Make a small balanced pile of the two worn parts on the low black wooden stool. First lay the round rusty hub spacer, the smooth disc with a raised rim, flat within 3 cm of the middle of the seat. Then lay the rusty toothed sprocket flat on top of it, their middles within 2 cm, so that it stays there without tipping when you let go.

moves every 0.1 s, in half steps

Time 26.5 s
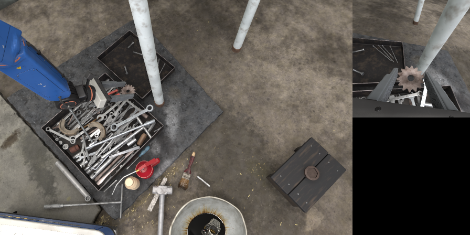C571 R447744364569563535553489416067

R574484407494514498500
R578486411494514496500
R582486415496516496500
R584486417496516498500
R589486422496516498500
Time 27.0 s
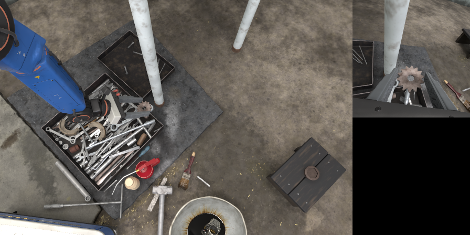C571 R467739341574563524542485411067

R593488428498516498500
R596490434500516498500
R600490438500516498500
R604490443500516498500
R604490447500516498500
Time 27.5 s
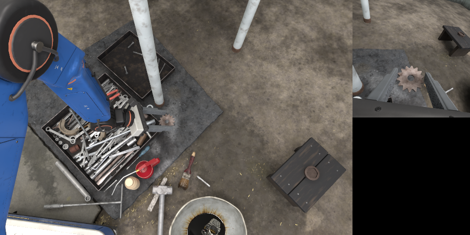C571 R493736325577563514530485406067

R603492451502516498500
R605494453502514498500
R607496453502514498500
R607496455502514498500
R607496459502512498500
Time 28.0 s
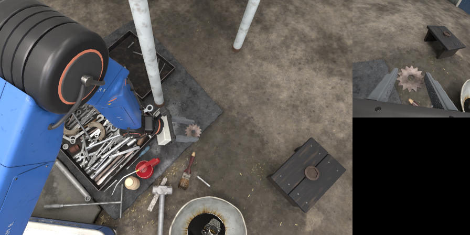C571 R520734313578562505517486402067

R607498459502512498500
R609498461502512498500
R609498461502512498500
R609498461502510500500
R607498461502510500500
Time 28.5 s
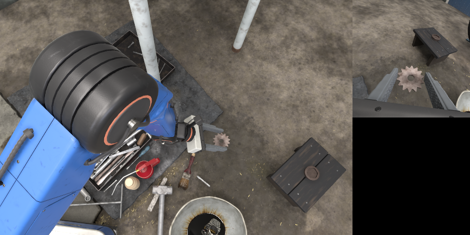C571 R549734302579562499508488401067

R607498463502510500500
R606500465502510500500
R608500465502510500500
R608500465500508500500
R610502465502508502500
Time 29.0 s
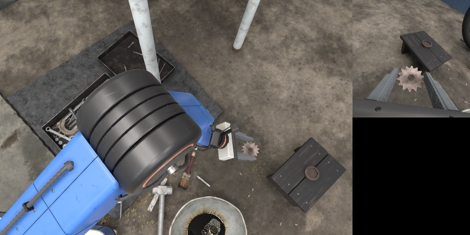C571 R577733293578563493500489401067

R610504465502506502500
R608506465502506504500
R606506465502504504500
R606506467504504504500
R606508465506504502500
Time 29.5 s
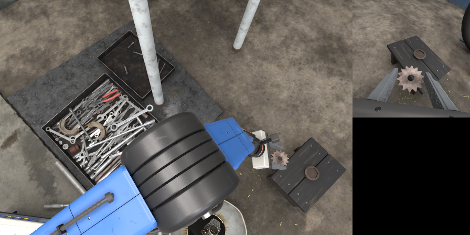C571 R605735284574566491495492400067

R606512465506502502500
R606514465506502504500
R604520465506500504500
R600528466508498503500
R590546466508498501500
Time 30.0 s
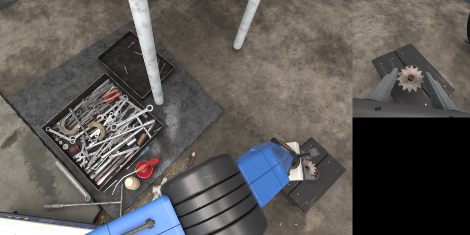C571 R632740275572569494494497400067

R574558471506498500500
R547566481
R523560491
R504546498
R496532498
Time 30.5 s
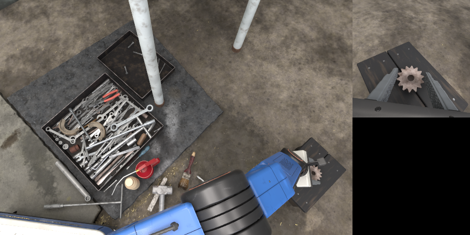C571 R643753272572570496495500400067

hold
hold
R492510495500500500529
hold
hold
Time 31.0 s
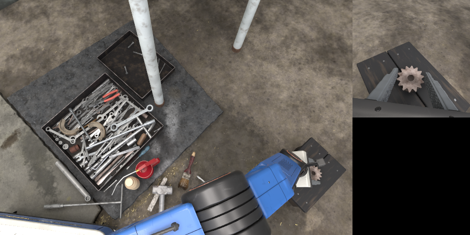C571 R643754272572569497495500400067

hold
hold
R492504497
R492498497
R488484497
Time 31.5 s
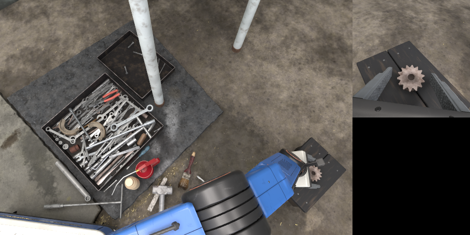C571 R642754272572570497495500400096

R482468497
R470446498498500498500
R456436499498500496500
R444430500498500496500
R438430500500500494500
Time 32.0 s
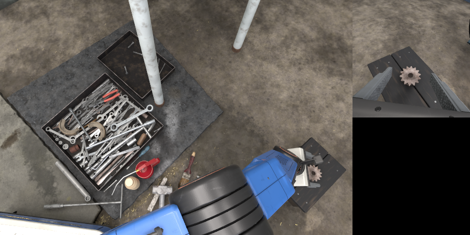C571 R634739273574567497496500400096

R438430500498500494500
R440438500498502494500
R452452501
R466470502
R482486501498500500500
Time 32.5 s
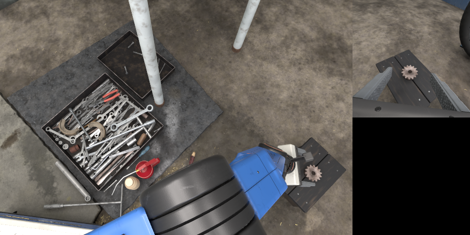C571 R622725273576565497495501400096

hold
R498502498
hold
hold
hold
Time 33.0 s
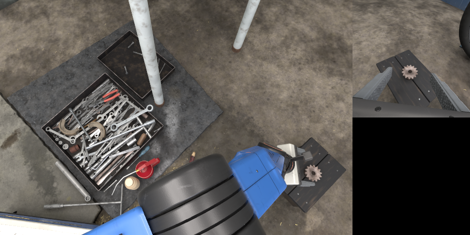C571 R622725273576564497496500400096

R498502498
R496500496
hold
hold
hold
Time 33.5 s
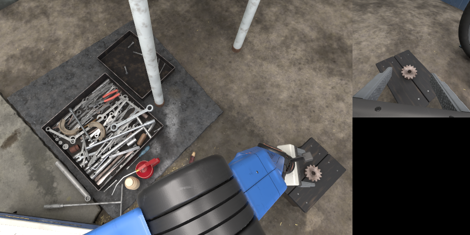C571 R622725273576564497496500400096

hold
hold
hold
hold
hold
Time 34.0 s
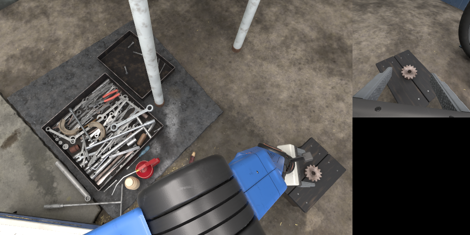C571 R622725273576564497496500400096

hold
hold
hold
hold
hold
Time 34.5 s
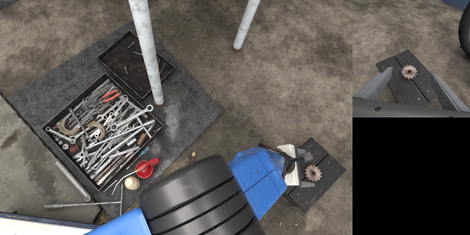C571 R622725273576564497496500400096

hold
hold
hold
hold
hold
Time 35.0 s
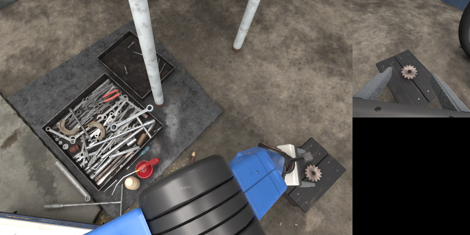C571 R622725273576564497496500400096

done
